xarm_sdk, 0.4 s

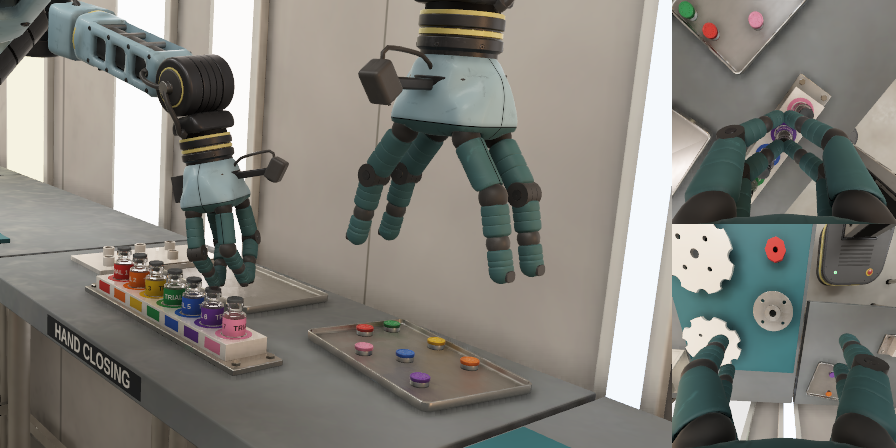R 314 -495 214, 0 0 -100, 0 100 0, 112, tips 19 -66 131, 19 66 131, -19 66 131, -19 -66 131. L 423 -114 90, 12 -21 -97, -87 -50 0, 0, tips 19 6 131, 19 -7 131, -19 -6 130, -19 6 130. Base. Camera -165 -859 332, 70 69 -18, 71 -70 7
right.set_servo_cartesian([314.4, -495.2, 214.1, 179.9, -0.1, 180.0])
right.set_gripper_position(850)
right.move_thumb(18.6, -65.8, 131.2)
right.move_index(18.6, 65.7, 131.2)
right.move_middle(-18.6, 65.7, 131.2)
right.move_ring(-18.6, -65.7, 131.2)
left.set_servo_cartesian([423.3, -114.5, 89.8, -179.9, -14.0, -60.0])
left.set_gripper_position(0)
left.move_thumb(18.6, 6.0, 130.7)
left.move_index(18.6, -6.8, 130.8)
left.move_middle(-18.6, -6.5, 130.1)
left.move_ring(-18.6, 6.3, 129.9)
base.move(0.0, 0.0, 0.0)

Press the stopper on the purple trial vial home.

right.set_servo_cartesian([315.1, -495.2, 213.6, 179.9, -0.1, 180.0])
left.set_servo_cartesian([423.3, -114.4, 77.8, -179.9, -13.8, -60.1])
left.move_thumb(18.6, 3.7, 129.7)
left.move_index(18.6, -2.2, 128.8)
left.move_middle(-18.6, -3.2, 129.1)
left.move_ring(-18.6, 3.0, 129.1)
base.move(-0.2, 0.2, 0.0)
